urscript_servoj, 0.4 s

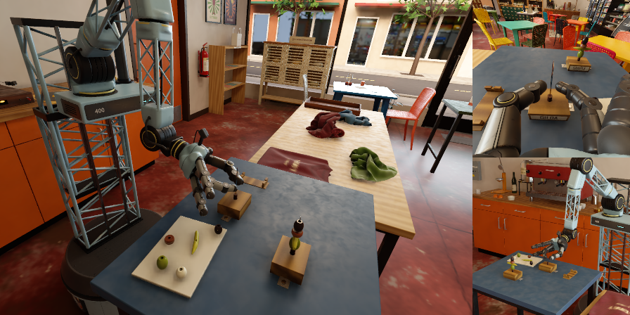R joints 2 48 -6 131 -16 -72 93, 767 -14 86, 94 15 -30, 17 -99 2, 15, tips 0 -20 176, 30 124 157, 0 18 178, -30 125 157. Torso joints 605. Camera 1098 -504 472, -49 74 -46, 82 57 6
servoj([0.0333, 0.8319, -0.0981, 2.2910, -0.2827, -1.2606, 1.6280])
rq_move(229)
set_thumb([0.000, -0.020, 0.176])
set_index([0.030, 0.124, 0.157])
set_middle([0.000, 0.018, 0.178])
set_ring([-0.030, 0.125, 0.157])
set_torso([0.605])

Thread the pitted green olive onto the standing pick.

servoj([0.0531, 0.7858, -0.1286, 2.3829, -0.2973, -1.2813, 1.6404])
rq_move(198)
set_thumb([0.000, -0.030, 0.176])
set_index([0.030, 0.125, 0.157])
set_middle([0.000, 0.028, 0.178])
set_ring([-0.030, 0.124, 0.157])
set_torso([0.606])
